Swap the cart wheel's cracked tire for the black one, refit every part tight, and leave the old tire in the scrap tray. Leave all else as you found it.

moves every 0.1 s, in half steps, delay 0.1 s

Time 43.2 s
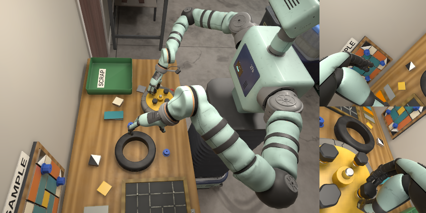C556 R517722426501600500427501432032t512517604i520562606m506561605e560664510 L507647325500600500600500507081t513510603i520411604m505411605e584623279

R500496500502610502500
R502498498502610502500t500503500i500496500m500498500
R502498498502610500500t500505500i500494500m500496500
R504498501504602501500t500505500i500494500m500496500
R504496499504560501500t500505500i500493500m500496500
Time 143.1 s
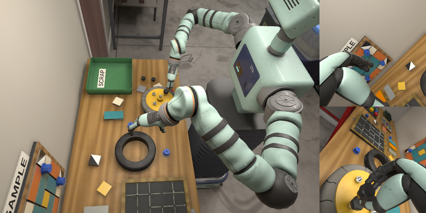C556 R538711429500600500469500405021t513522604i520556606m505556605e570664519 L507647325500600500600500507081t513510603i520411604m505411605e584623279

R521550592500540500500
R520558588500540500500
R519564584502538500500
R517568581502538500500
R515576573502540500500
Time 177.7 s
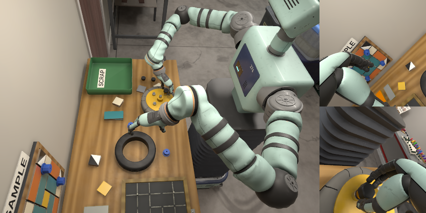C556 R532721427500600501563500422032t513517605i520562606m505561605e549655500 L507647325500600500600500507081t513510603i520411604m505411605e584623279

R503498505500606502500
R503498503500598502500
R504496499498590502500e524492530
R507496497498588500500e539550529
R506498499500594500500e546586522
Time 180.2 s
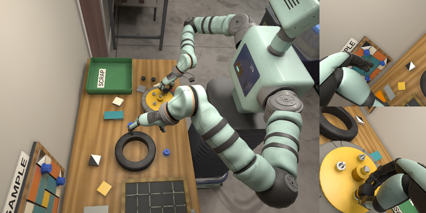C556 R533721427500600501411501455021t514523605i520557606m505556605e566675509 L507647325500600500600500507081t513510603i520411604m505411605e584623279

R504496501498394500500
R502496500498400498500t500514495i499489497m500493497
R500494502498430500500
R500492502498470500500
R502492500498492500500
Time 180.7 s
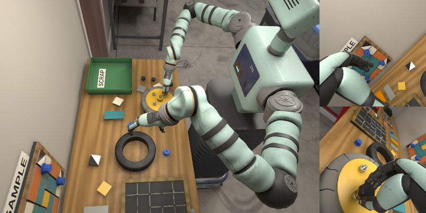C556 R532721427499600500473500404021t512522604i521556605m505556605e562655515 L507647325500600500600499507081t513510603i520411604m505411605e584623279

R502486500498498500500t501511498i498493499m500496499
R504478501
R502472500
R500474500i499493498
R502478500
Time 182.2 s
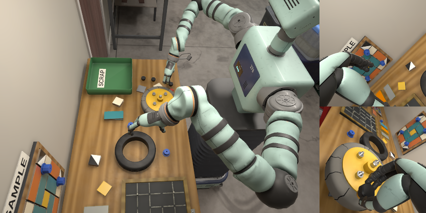C556 R535719443500600499451499413022t512522605i520556606m505556605e572649525 L507647325500600500600500507081t513510603i520411604m505411605e584623279

R516558587500542500500
R514560585500542500500
R513562581502542500500t502513497i498492498m500494498
R514566579502542500500t502515496i498491498
R513568572502538500500
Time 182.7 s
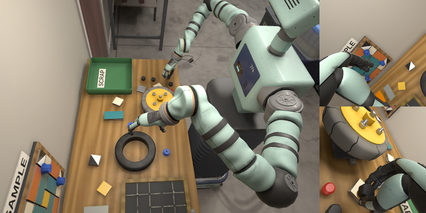C556 R539736467500600500421500439021t512522605i520556606m505556605e591653533 L507647325500600500600500507081t513510603i520411604m505411605e584623279

R511560555502532502500
R508550537502526502500i499491497
R504540517502516500500
R501532504500506500500
R500524498500502500500
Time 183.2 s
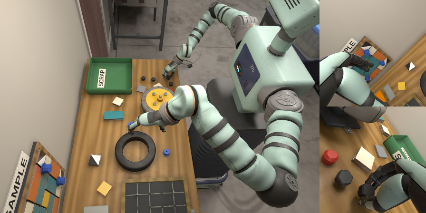C556 R540751478500600500409500459021t512522605i520556606m505556605e601664533 L507646326500600500600500507081t513510603i520411604m505411605e584623279

R503520497t501511497i499493498m500496498
R502510498t500504499i500498499m500498499
R502500498500498502500t500499500i500501500m500501500
R502498500t500499500m500502500
Rt500498500i500502500m500502500
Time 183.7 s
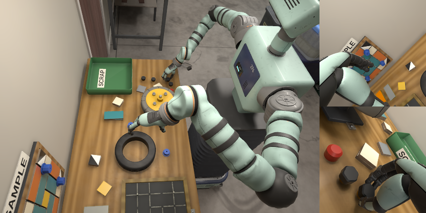C556 R540755478500600500409500459024t512520605i521557606m505557605e602668532 L507647325500600500600500507081t513510603i520411604m505411605e584623279

Rt500498500i500502500m500503500
Rt500495500i500506500m500505500
Rm500505500
hold
R502496498m500502500
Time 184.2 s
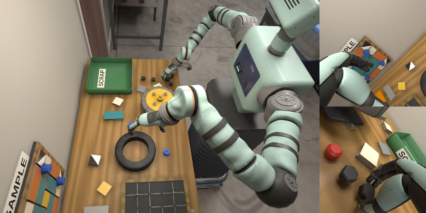C556 R540755478500600500409500459034t512516605i521563606m505562605e602668532 L507647325500600500600500507081t513510603i520411604m505411605e584623279

R501496496
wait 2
R502498500
hold
R502490500
R502480500
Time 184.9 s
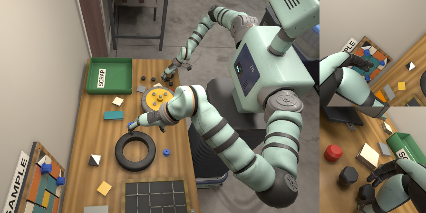C556 R540755478500600500409500459036t512515605i521564606m505564605e602668532 L507647325500600500600500507081t513510603i520411604m505411605e584623279

R502470500500498500500t501496500i499504500m500504500
R503464503500494500500
R502456498500486500500
R498442489500476500500
R495434476500470500500
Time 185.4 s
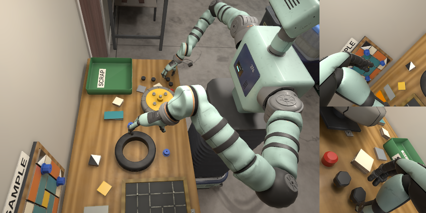C556 R540747478500600500411500454043t513512605i520567606m505567605e600660534 L507647325500600500600500507081t513510603i520411604m505411605e584623279

R492436461500466500500
R489442448500466498500
R486448442500466498500
R487452438500464500500
R486456433498464500500e443478480
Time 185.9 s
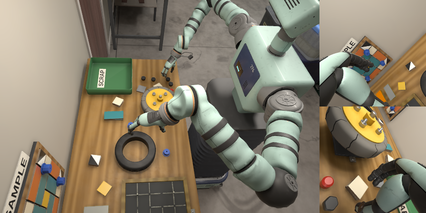C556 R537731467500600501430500429044t513511605i520567606m505568605e589647533 L507647325500600500600500507081t513510603i520411604m505411605e584623279

R484460431498466500500e436482472
R484464431500466500500e437490468
R485468429500464500500e440496467
R485470427498464500500
R483472427498466500500
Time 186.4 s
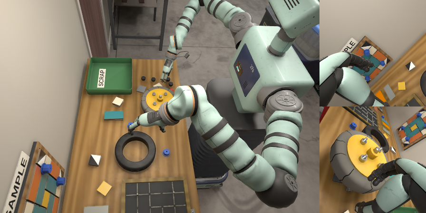C556 R532721448500600501458500409044t513511605i520567606m505568605e573643526 L507647325500600500600500507081t513510603i520411604m505411605e584623279

R483476427500466500500
R483478427500466500500
R483482425500466500500
R484494431500468500500
R486506442500470500500
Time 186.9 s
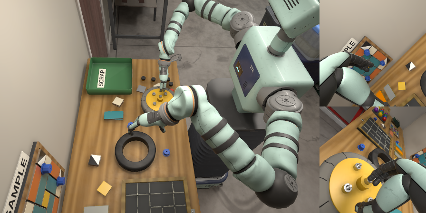C556 R527716427500600500490500400044t513511605i520567606m505568605e556645512 L507647325500600500600500507081t513510603i520411604m505411605e584623279

R492514459498478502500
R499522484498490502500
R502528498
R503530503500500500500
R503528503
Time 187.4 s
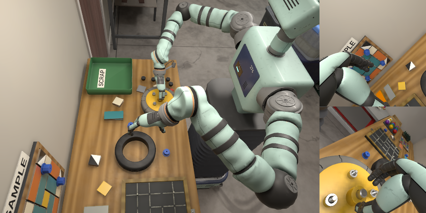C556 R525721418500600500507500400044t513511605i520567606m505568605e550652503 L507647325500600500600500507081t513510603i520411604m505411605e584623279

R502524502
R502516500t500506500i500495500m500495500
R502506500500498500500
Rt500506500i500495500m500495500
R502498500500502502500t500505500i500494500m500495500
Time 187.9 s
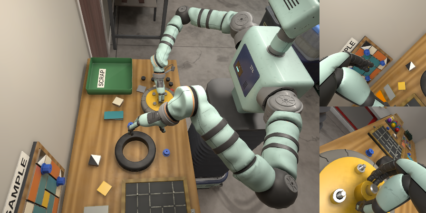C556 R525727418500600500507500400037t513515605i520564606m505564605e551656501 L507647325500600500600500507081t513510603i520411604m505411605e584623279

Rt500505500i500494500m500495500
Rt500499500i500494500m500495500
R502496500i500499500m500495500
Rt500503499i500497499m500499500
Rt501513498i500494499m500498499
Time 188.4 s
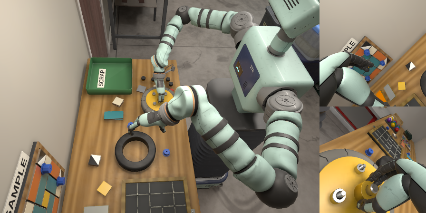C556 R525727418500600500507500400030t513516605i520559606m505558606e551656502 L507647325500600500600500507081t513510603i520411604m505411605e584623279

Rt501521495i499490497m500494497
Rt502522494i499490497m500492497
Rt502517496i499491498m500494498
R504496501
R504492501
R502486500
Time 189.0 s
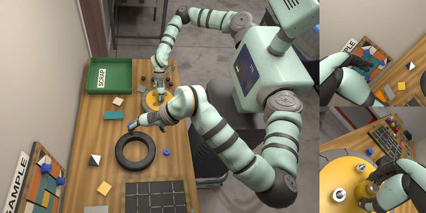C556 R525727418500600500507500400026t512519605i521558606m506557605e551656502 L507647325500600500600500507081t513510603i520411604m505411605e584623279

R502474500i498489497
R504466501t503519495i498488497m499492497
R504460501t503521493i498487496m499491496
R502458500t503522493
R502460500
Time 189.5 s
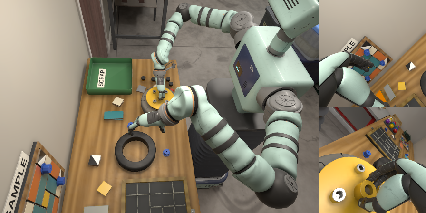C556 R525721418499600500507500400025t512520605i521558606m505557605e551652503 L507647325500600500600500507081t513510603i520411604m505411605e584623279

R502464500i498487496m500492497
R502472500
R502480500
Re497488497
hold
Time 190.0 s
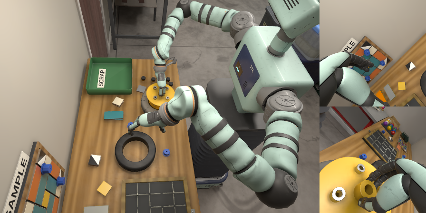C556 R525714418500600500507500400024t513520604i521558606m505556605e551648504 L507647325500600500600500507081t513510603i520411604m505411605e584623279

hold
hold
hold
hold
R503496503
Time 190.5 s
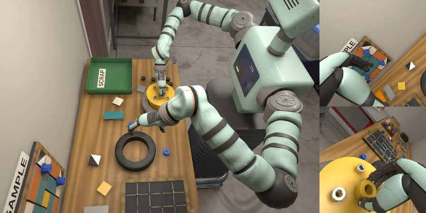C556 R525713418500600500507500400024t513520604i521558606m505556605e550647504 L507647325500600500600500507081t513510603i520411604m505411605e584623279

hold
hold
hold
R504490501
R503484505
R505478515
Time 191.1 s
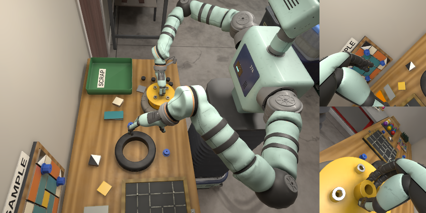C556 R525713418500600500507500400024t513520604i521558606m505556605e550646504 L507647325500600500600500507081t513510603i520411604m505411605e584623279

R506476528
R507480544
R510486559
R511492574
R511498582
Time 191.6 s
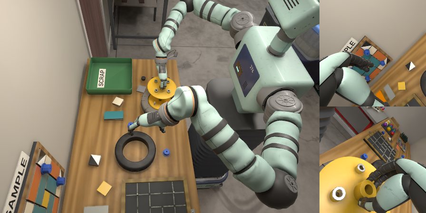C556 R526709428499600500507500400024t513520604i521558606m505556605e556643512 L507647325500600500600500507081t513510603i520411604m505411605e584623279

R512504585
R512508585
R513512583
R511516582
R511518582
